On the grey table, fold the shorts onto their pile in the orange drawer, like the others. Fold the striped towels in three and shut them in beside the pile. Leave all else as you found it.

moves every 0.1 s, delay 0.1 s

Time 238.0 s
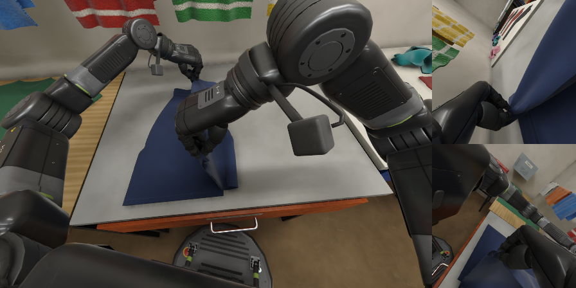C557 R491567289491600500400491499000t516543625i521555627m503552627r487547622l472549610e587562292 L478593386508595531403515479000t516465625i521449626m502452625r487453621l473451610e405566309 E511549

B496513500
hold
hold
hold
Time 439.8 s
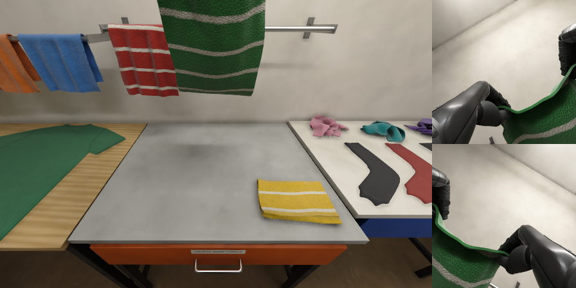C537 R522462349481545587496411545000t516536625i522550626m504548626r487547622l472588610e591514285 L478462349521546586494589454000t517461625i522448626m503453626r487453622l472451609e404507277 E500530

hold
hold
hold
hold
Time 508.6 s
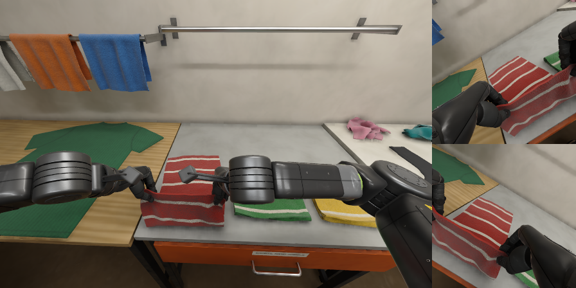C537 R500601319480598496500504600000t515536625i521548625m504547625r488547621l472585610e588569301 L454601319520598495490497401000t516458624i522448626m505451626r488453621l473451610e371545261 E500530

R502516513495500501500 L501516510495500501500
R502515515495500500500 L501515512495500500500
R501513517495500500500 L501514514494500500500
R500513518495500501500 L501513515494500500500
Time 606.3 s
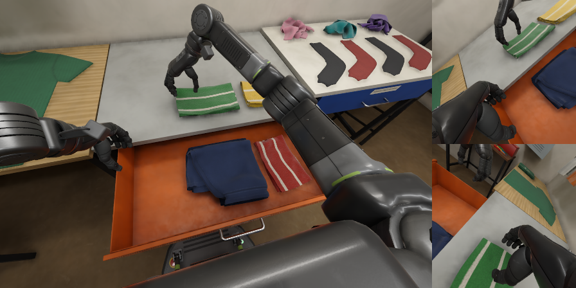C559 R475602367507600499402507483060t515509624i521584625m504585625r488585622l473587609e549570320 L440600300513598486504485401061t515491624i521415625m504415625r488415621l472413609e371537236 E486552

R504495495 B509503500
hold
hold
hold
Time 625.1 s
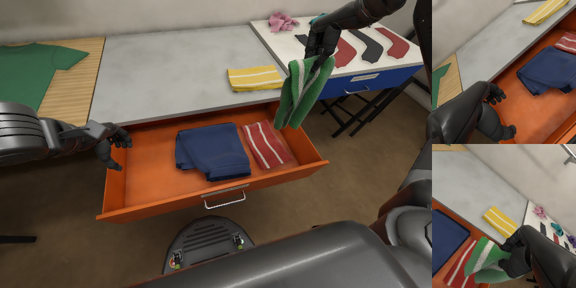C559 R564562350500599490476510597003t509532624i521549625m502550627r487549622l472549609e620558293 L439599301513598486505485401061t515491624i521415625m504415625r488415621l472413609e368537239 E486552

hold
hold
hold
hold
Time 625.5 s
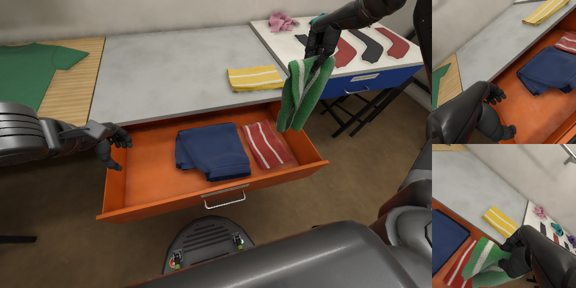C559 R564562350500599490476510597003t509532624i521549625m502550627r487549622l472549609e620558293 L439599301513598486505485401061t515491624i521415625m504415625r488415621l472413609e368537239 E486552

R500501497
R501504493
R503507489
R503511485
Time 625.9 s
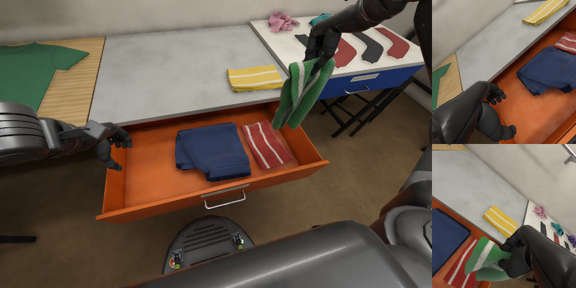C559 R565564349500599490477510597003t509532624i521549625m502550627r487549622l472549609e621558291 L439599301513598486505485401061t515491624i521415625m504415625r488415621l472413609e368537239 E486552

R504515482
R505519480
R506522478
R506524478
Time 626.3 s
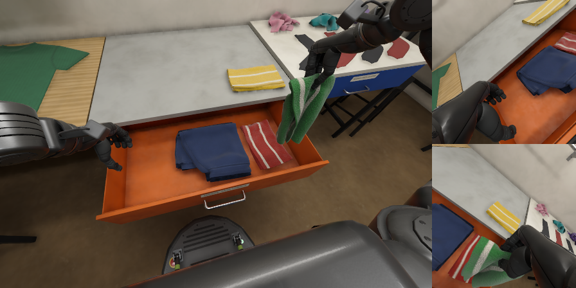C559 R567571342500599490476510597003t509532624i521549625m502550627r487549622l472549609e627556282 L439599301513598486505485401061t515491624i521415625m504415625r488415621l472413609e368537239 E486552

R505525478
R504526480
R504527483
R503527486
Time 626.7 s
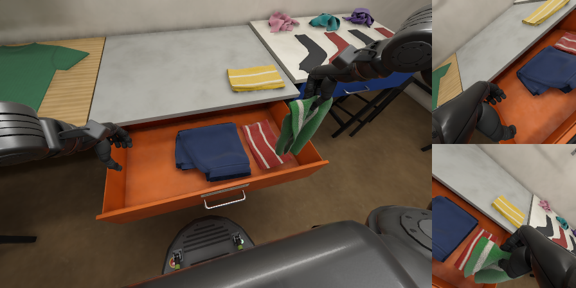C559 R569582333501599490476510597003t509532624i521549625m502550627r487549622l472549609e633548266 L439599301513598486505485401061t515491624i521415625m504415625r488415621l472413609e368537240 E486552

R503527489
R502527491
R501525494500500500500
R500524497
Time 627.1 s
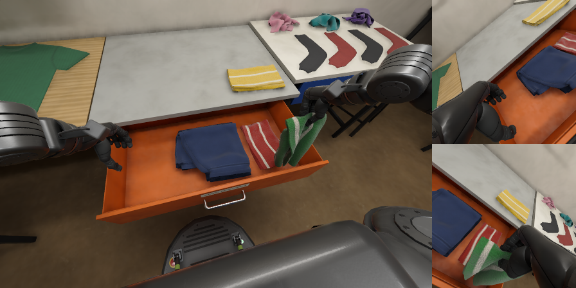C559 R570594329500599490476510597003t509532624i521549625m502550627r487549622l472549609e634541258 L439599301513598486505485401061t515491624i521415625m504415625r488415621l472413609e368537240 E486552

R500522500
R499520502
R499517503
R498515505
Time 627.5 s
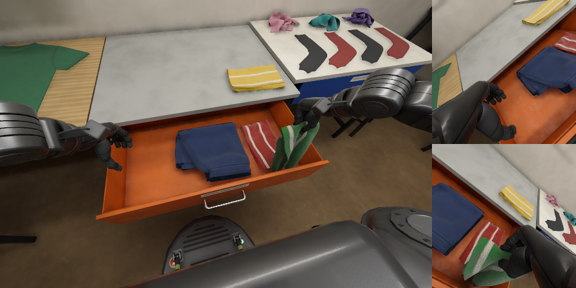C559 R570603329500599490476510597003t509532624i521549625m502550627r487549622l472549609e634541258 L439599301513598486505486401061t515491624i521415625m504415625r488415621l472413609e368537240 E486552

R498512507
R497510508
R496509509
R496508511
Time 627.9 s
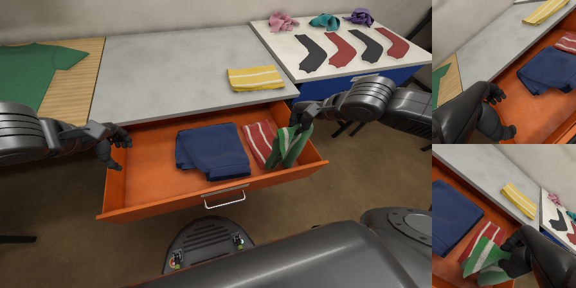C559 R569609332500599490476510597003t509532624i521549625m502550627r487549622l472549609e634545262 L439599301513598486505486401061t515491624i521415625m504415625r488415621l472413609e368537240 E486552

R495507513
R495506515
R494506516
R494507516
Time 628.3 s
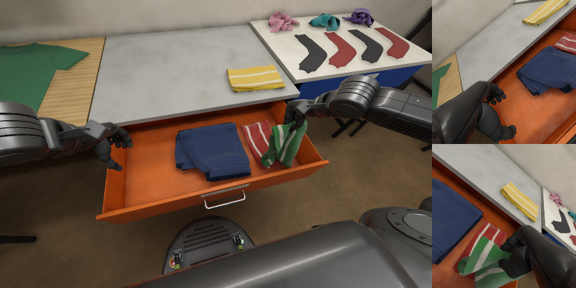C559 R567612338500599490476510597003t509532624i521549625m502550627r487549622l472549609e633551267 L439599301513598486505486401061t515491624i521415625m504415625r488415621l472413609e368537240 E486552

R494507516
R494507516
R494508516
R494508515
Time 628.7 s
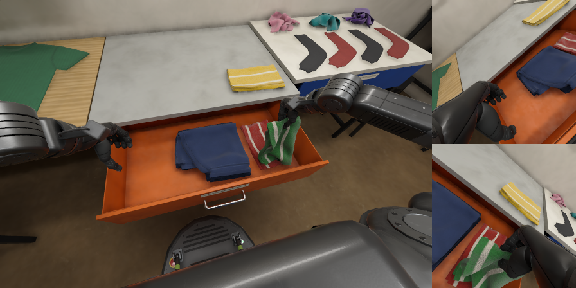C559 R565616345500599489476510597003t509532624i521549625m502550627r487549622l472549609e630558273 L439599301513598486505485401061t515491624i521415625m504415625r488415621l472413609e368537239 E486552

R495508514
R496508512
R496508510
R496507508
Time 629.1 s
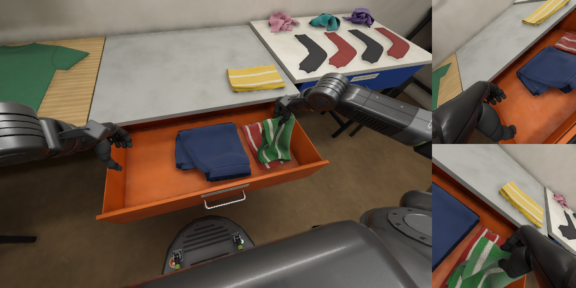C559 R563620350500599489476510597003t509532624i521549625m502550627r487549622l472549609e627564278 L439599301513598486505485401061t515491624i521415625m504415625r488415621l472413609e368537239 E486552

R498505505
R498503503
hold
hold
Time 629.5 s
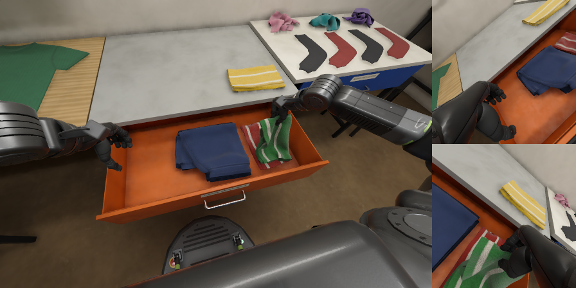C559 R562622353500599490476510597003t509532624i521549625m502550627r487549622l472549609e626567280 L439599301513598486505485401061t515491624i521415625m504415625r488415621l472413609e368537239 E486552

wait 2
R500500501501500500500
R499501503
R498504504501500500500e498500504
R496507506502500501500
R496509508503500501500
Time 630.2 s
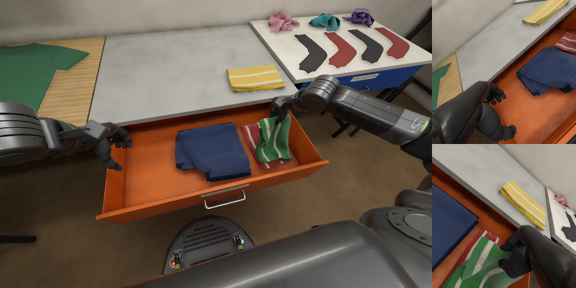C559 R562623354501600491476509597003t509532624i521549625m502550627r487549622l472549609e625567281 L439599301513598486505485401061t515491624i521415625m504415625r488415621l472413609e368537239 E486552

R495511509503500501500
R496511510503501501500
R496512510504500501500
R496513509504500501500
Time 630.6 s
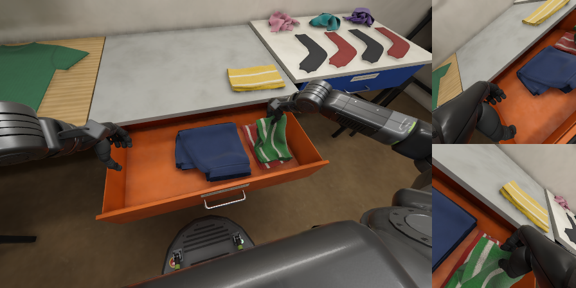C559 R560628358499600494476505597003t509532624i521549625m502551627r487549622l472549609e624570283 L440599301513598486505485401061t515491624i521415625m504415625r488415621l472413609e368537239 E486552

R496513509504500501500
R496513509505501501500t511542480
R497513508505501501500
R496514507505500501500
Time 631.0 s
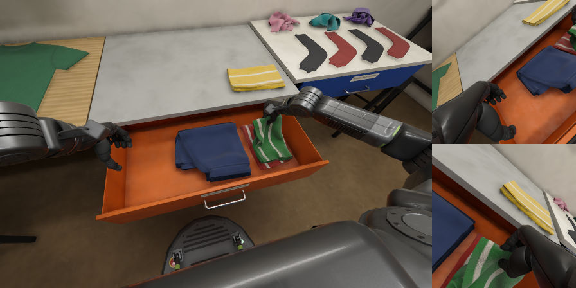C559 R558634362498600500476499597003t509532624i521550625m502551627r487549622l472549609e622574284 L440599301513598486505485401061t515491624i521415625m504415625r488415621l472413609e368537239 E486552

R497513506505500501500
R497514505504500501500
R498513506504500501500
R498513505505500501500
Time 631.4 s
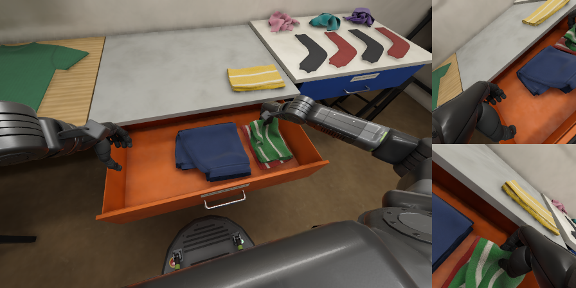C559 R557640366496600506476493597003t509533624i522550626m502551628r487549622l472549609e620578285 L439599301513598486505485401061t515491624i521415625m504415625r488415621l472413609e368537239 E486552

R498513505505500501500
R497512504504500501500
R498509504504501501500
R498506502
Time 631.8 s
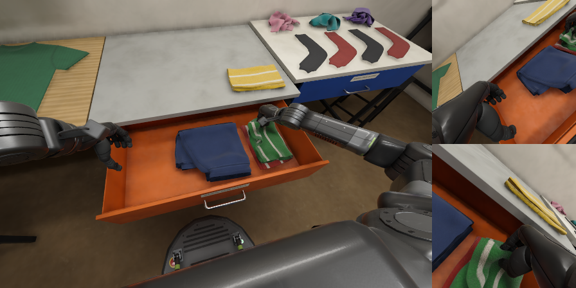C559 R556646368495599512476487596003t509533624i522550626m502551628r487549622l472549609e619582284 L440599301513598486505485401061t515491624i521415625m504415625r488415621l472413609e368537239 E486552

R499503501502500500500
R500501501
hold
hold
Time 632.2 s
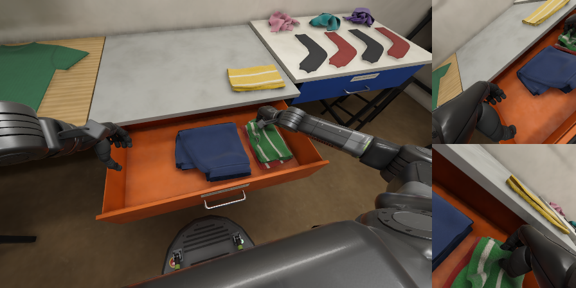C559 R556648369494599515476484596003t509533624i522550626m502552628r487550622l472549609e618584284 L440599301513598486505485401061t515491624i521415625m504415625r488415621l472413609e368537239 E486552

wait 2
R500499499501501500500
R500499500501502500500
R499499501502504501500
R499499501503505501500
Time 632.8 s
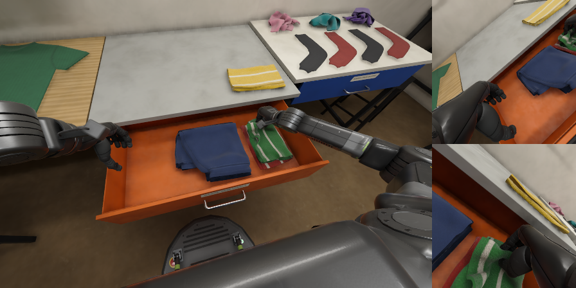C559 R556649369495599516477484596003t509533624i522550626m502552628r487550622l472549609e618584284 L440599301513598486505485401061t515491624i521415625m504415625r488415621l472413609e368537239 E486552

R499501501503506501500
R499501502504507500500
R498501502504508500500
R498501501504508500500
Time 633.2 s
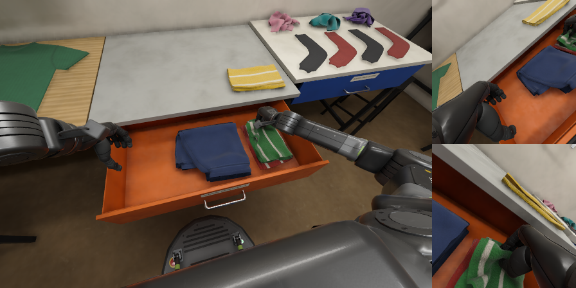C559 R556649371495598520485479597003t509533624i522550626m502552628r487550622l472549609e616587283 L440599301513598486505485401061t515491624i521415625m504415625r488415621l472413609e368537239 E486552

R499500502504508501500
R499501502504508500500
R499500502504507500500
R499500501504506500500
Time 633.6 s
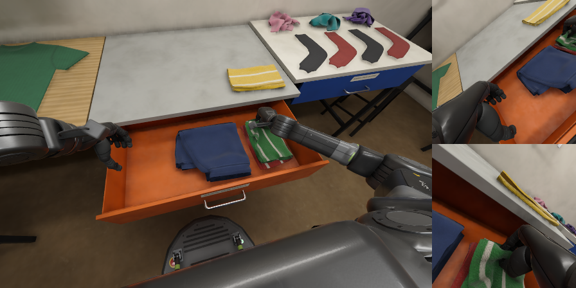C559 R555650372497597526496474597003t508533623i522550626m502552628r487550623l472549609e614592282 L440599301513598486505485401061t515491624i521415625m504415625r488415621l472413609e368537239 E486552

R499500501503505500500
Rr502493496
Rt512540480
R500499500500501500500
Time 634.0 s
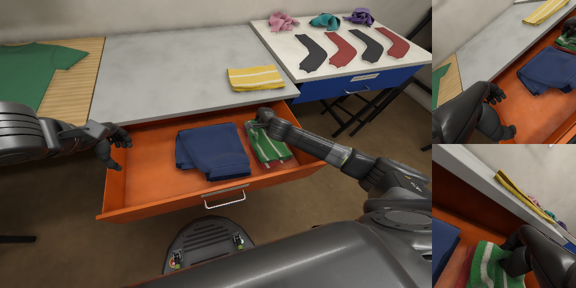C559 R555650373499596530503470595003t508533623i522550626m502552628r487550622l472549609e612595282 L440599301513598486505485401061t515491624i521415625m504415625r488415621l472413609e368537239 E486552

Rr501495497
hold
hold
Rt511535484i497480490m503487492r500498499l499503501
Rt508513496i500504500m501504497r499510501l497515503
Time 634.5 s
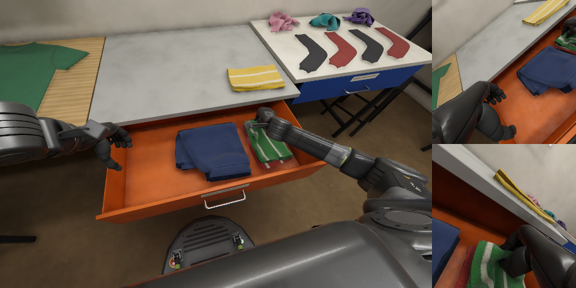C559 R555650373499596529504471596003t508533623i522550626m502552628r488550622l472549609e612595282 L440599301513598486505485401061t515491624i521415625m504415625r488415621l472413609e368537239 E486552

Rt507485501i500525501m501526499r499527501l499529502
Rt507474501i500533499m500530498r500530500l501528500
Rt505470501i498526498m503526498r501523499l503522497
Rt501483500i499515498m502512498r501511499l501512497
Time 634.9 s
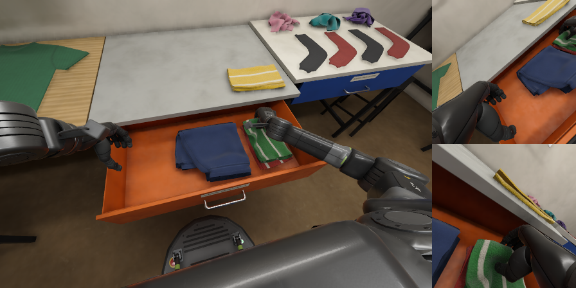C559 R555650373499596530504470595047t515517624i522578626m502579626r487578623l471579612e612595282 L440599301513598486505485401061t515491624i521415625m504415625r488415621l472413609e368537239 E486552

Rt500496500i499504500r500506499l501506498
hold
Ri500499500m500499500
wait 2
R500499499500499500500
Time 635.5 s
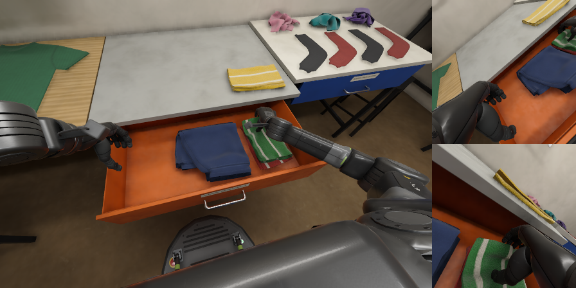C559 R555650373499596530504470595062t515508624i521585625m504585625r487586622l472587609e612595282 L440599301513598486505485401061t515491624i521415625m504415625r488415621l472413609e368537239 E486552

R500498499
hold
R500497500
R500497500501499500500
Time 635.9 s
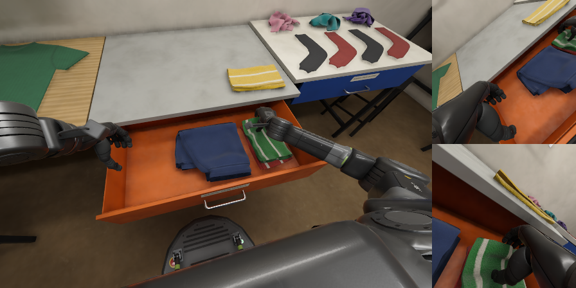C559 R555650373499596529503471596062t515508624i521585625m504585625r487586622l472587609e612595282 L440599301513598486505485401061t515491624i521415625m504415625r488415621l472413609e368537239 E486552

hold
R500497499
R500496499501499500500
R500496498
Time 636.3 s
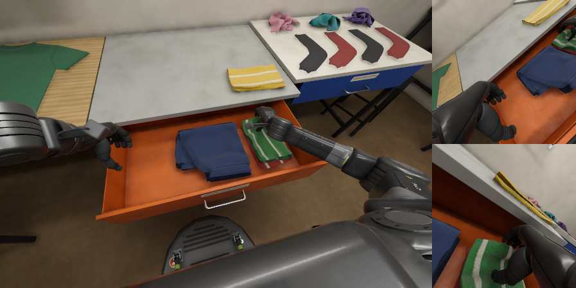C559 R555649373499595530502470595062t515508624i521585625m504585625r487586622l472587609e612595282 L440599301513598486505485401061t515491624i521415625m504415625r488415621l472413609e368537239 E486552

R500496498501499500500
R501495498501499500500
R501495498501498500500
R500496497
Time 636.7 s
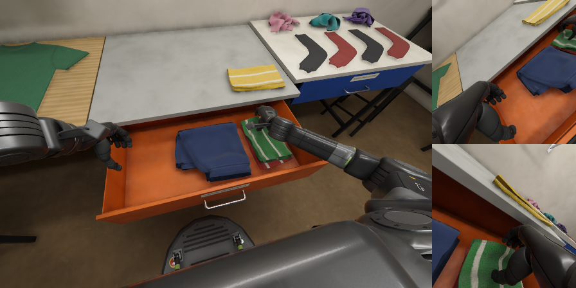C559 R555647372498595532500468595062t515508624i521585625m504585625r487586622l472587609e613594281 L440599301513598486505485401061t515491624i521415625m504415625r488415621l472413609e368537239 E486552

R500496497501499500500
R500496498502499500500
R500496498
R500496498501499500500
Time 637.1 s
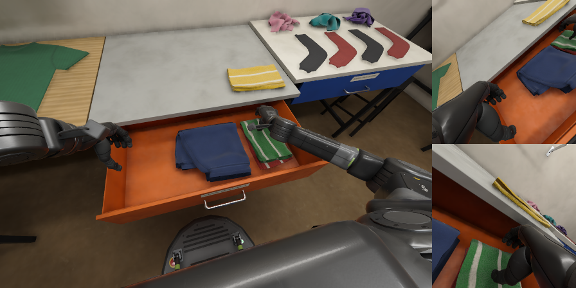C559 R555646372498594533498467594062t515508624i521585625m504585625r487586622l472587609e615593280 L440599301513598486505485401061t515491624i521415625m504415625r488415621l472413609e368537239 E486552

hold
R501497499
hold
hold
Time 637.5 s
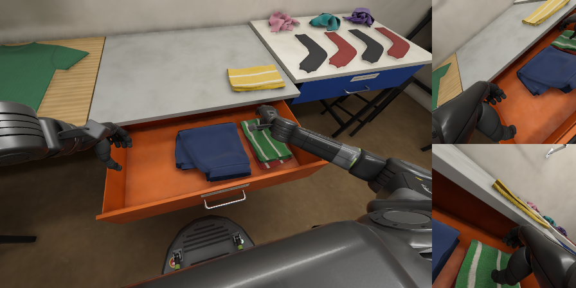C559 R555645371497594534498466594062t515508624i521585625m504585625r487586622l472587609e615592280 L440599301513598486505485401061t515491624i521415625m504415625r488415621l472413609e368537239 E486552

hold
R502490487498495500500e512482497
R504481476496490500500
R505475476495488499500
R503476480493488499500
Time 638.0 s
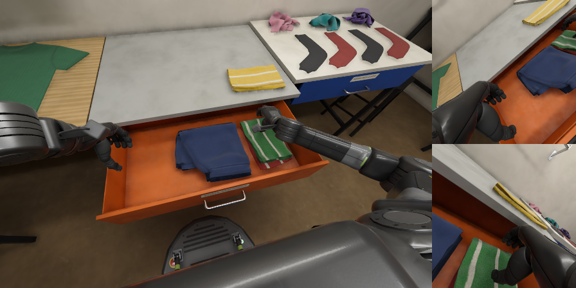C559 R556642366495595531491468595062t515508624i521585625m504585625r487586622l472588609e620586278 L439599301513598486505485401061t515491624i521415625m504415625r488415621l472413609e368537239 E486552

R502474485493488499500
R502474488493488498500
R501474491493488498500
R500476493494488498500
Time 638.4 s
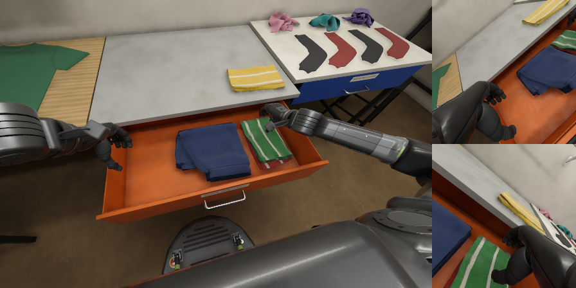C559 R557632359493598521475478594062t515508624i521585625m504585625r487586622l472588609e626572277 L439599301513598486505485401061t515491624i521415625m504415625r488415621l472413609e368537240 E486552

R499478496495488498500
R497479498496487499500
R497479500496487499500
R497480500497487498500
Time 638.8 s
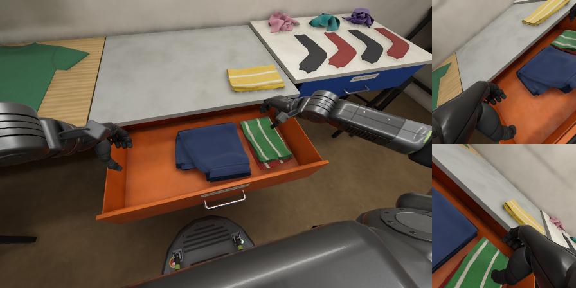C559 R557623357493599512458486589062t515508624i521585625m504585625r487586622l472588609e628566277 L439599301513598486505485401061t515491624i521415625m504415625r488415621l472413609e368537240 E486552

R496480500497487498500
R496481500497487498500
R495482501497487498500
R496482501498486498500
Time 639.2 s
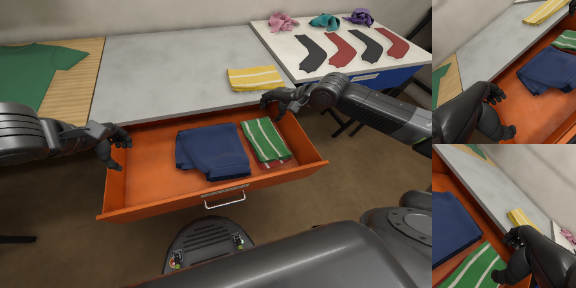C559 R555615357494600507441491581062t515508624i521585625m504585625r487586622l472588609e627564279 L439599301513598486505485401061t515491624i521415625m504415625r488415621l472413609e368537240 E486552

R495483501498486498500
R495485501498487498500
R495488502497487498500
R495489502497487498500
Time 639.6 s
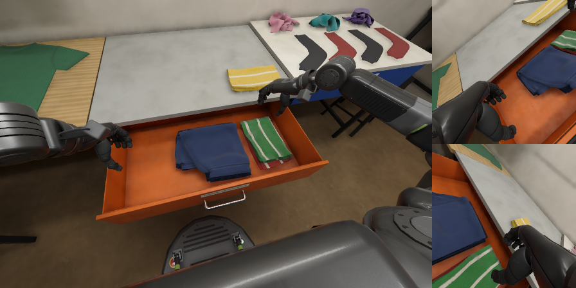C559 R554609358496600502427495568062t515508624i521585625m504585625r487586622l472588609e625565283 L439599301513598486505485401061t515491624i521415625m504415625r488415621l472413609e368537239 E486552

R494490502498487498500
R494492502499487498500
R494493504499487498500
R493494505499487498500
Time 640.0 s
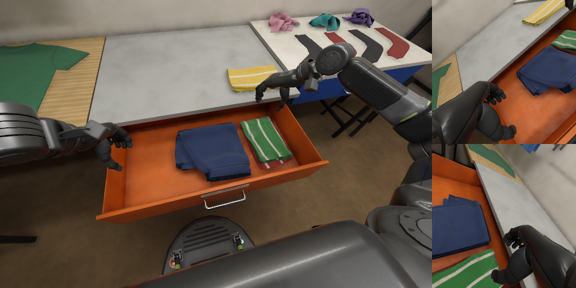C559 R552605359499600499415500553062t515508624i521585625m504585625r487586622l472588609e621568288 L439599301513598486505485401061t515491624i521415625m504415625r488415621l472413609e368537239 E486552

R492495507500487499500
R491495508500486499500
R490495510500486499500e483501519
R489495512500487498500
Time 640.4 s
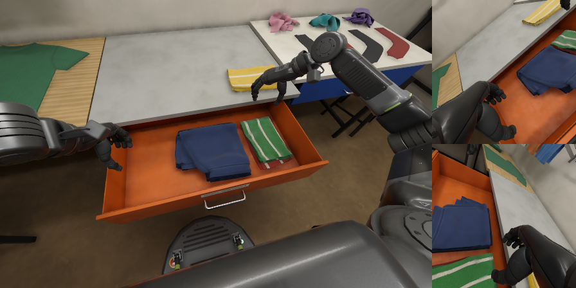C559 R549603362501600498406502535062t515508624i521585625m504585625r487586622l472588609e615570296 L439599301513598486505485401061t515491624i521415625m504415625r488415621l472413609e368537239 E486552

R489495513500487498500
R488496514500487499500
R487496516500487499500
R486496517500487498500
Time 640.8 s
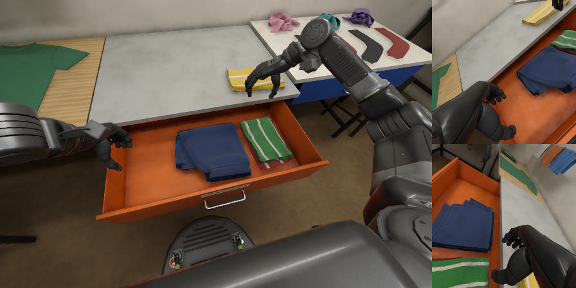C559 R544602368503600498401504516062t515508624i521585625m504585625r487586622l472588609e606570304 L439599301513598486505485401061t515491624i521415625m504415625r488415621l472413609e368537239 E486552

R486497517500487498500
R486497518500486499500
R486498518500486499500
R486498518501488499500
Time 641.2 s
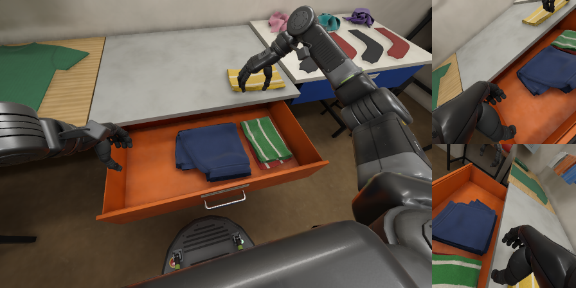C559 R539601375506600498400506497062t515508624i521585625m504585625r487586622l472588609e593569314 L440599300513598486505485401061t515491624i521415625m504415625r488415621l472413609e368537239 E486552

R490498511501493499500
hold
hold
R502499499500500500500
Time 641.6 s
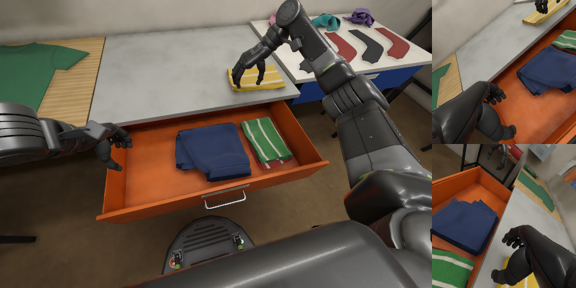C559 R535601381507600499401507485062t515508624i521585625m504585625r487586622l472588609e583566319 L440599300513598486505485401061t515491624i521415625m504415625r488415621l472413609e369537239 E486552

hold
R500499499
B504500500
B514500500
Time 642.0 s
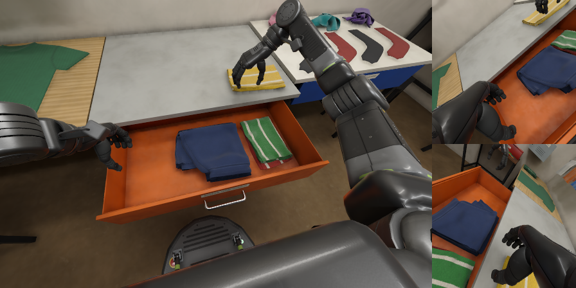C559 R535601381507600499401507485062t515508624i521585625m504585625r487586622l472588609e583566319 L440599300513598486505485401061t515491624i521415625m504415625r488415621l472413609e368537239 E486552

B528500500
B540500499
B547500499
B548500500
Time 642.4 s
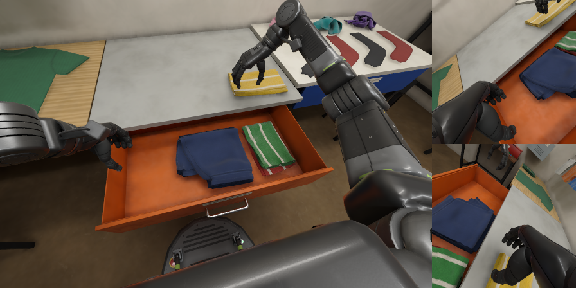C558 R535600381507600499401507485062t515508624i521585625m504585625r487586622l472588609e582566321 L439599301513598487505486401061t515491624i521415625m504415625r488415621l472413609e368537241 E486552

B544500500
B534499500
B521499499
hold
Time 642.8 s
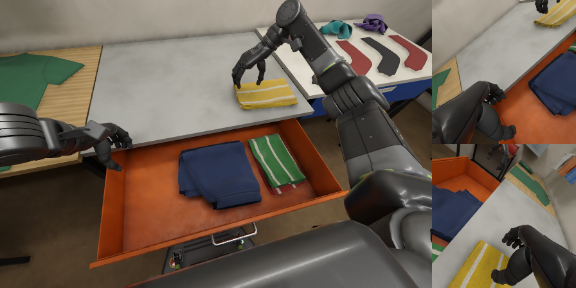C559 R535601380507600498401507485062t515508624i521585625m504585625r487586622l472588609e584566317 L440600300513598486504485401061t515491624i521415625m504415625r488415621l472413609e369537237 E486552

hold
hold
hold
hold
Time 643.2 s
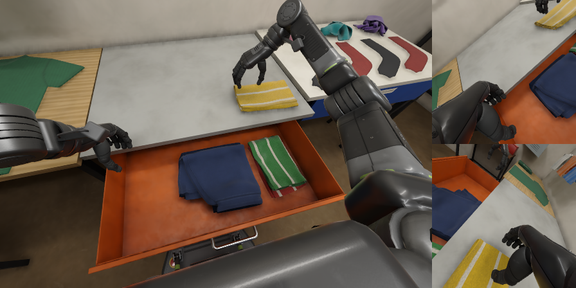C559 R535600380507600499401507485062t515508624i521585625m504585625r487586622l472588609e583566319 L440599300513598487505486401061t515491624i521415625m504415625r488415621l472413609e368537239 E486552

hold
hold
hold
hold
